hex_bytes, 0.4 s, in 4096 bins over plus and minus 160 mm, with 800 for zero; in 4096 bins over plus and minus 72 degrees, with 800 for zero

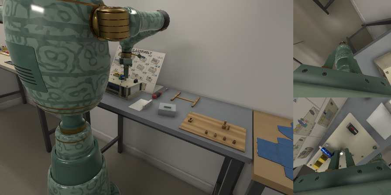R -112 347 1086, 0 100 0, 36 1 -93, 19. L -547 309 1149, 0 100 0, 99 0 12, 38. Base. Camera 1332, 3 42 91, 100 -7 0

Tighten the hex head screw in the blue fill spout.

7F77FA7FB7FE80749BD42800800800800800800A73800800800
